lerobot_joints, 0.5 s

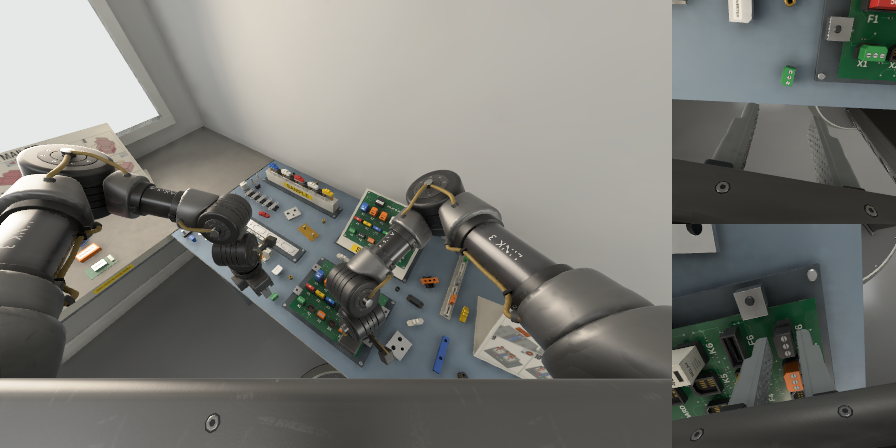R joints 75 -5 -125 120 -68 -29 -21, 260 -52 52, 0 0 -100, -83 56 0, 24. L joints 84 31 -115 124 -69 -20 136, 380 214 117, 0 0 -100, -70 -71 0, 45. Torso joints 899. Base. Head 0 52. Camera 126 0 738, 62 0 -79, 0 -100 0
{"right_j1.pos": 74.7, "right_j2.pos": -5.3, "right_j3.pos": -124.5, "right_j4.pos": 120.2, "right_j5.pos": -68.2, "right_j6.pos": -29.4, "right_j7.pos": -21.5, "right_grip.pos": 21, "left_j1.pos": 84.4, "left_j2.pos": 30.9, "left_j3.pos": -115.2, "left_j4.pos": 124.3, "left_j5.pos": -68.8, "left_j6.pos": -19.7, "left_j7.pos": 136.3, "left_grip.pos": 41, "t1.pos": 898.9, "forward.pos": 0.0, "left.pos": 0.0, "turn_left.pos": 0.0, "pan.pos": 0.1, "tilt.pos": 51.9}

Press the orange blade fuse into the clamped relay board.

{"right_j1.pos": 83.4, "right_j2.pos": 0.2, "right_j3.pos": -120.8, "right_j4.pos": 131.4, "right_j5.pos": -70.1, "right_j6.pos": -25.2, "right_j7.pos": -6.8, "right_grip.pos": 41, "left_j1.pos": 84.4, "left_j2.pos": 30.7, "left_j3.pos": -115.2, "left_j4.pos": 124.2, "left_j5.pos": -68.8, "left_j6.pos": -19.7, "left_j7.pos": 136.5, "left_grip.pos": 41, "t1.pos": 899.2, "forward.pos": 0.0, "left.pos": 0.0, "turn_left.pos": 0.0, "pan.pos": 0.1, "tilt.pos": 51.9}
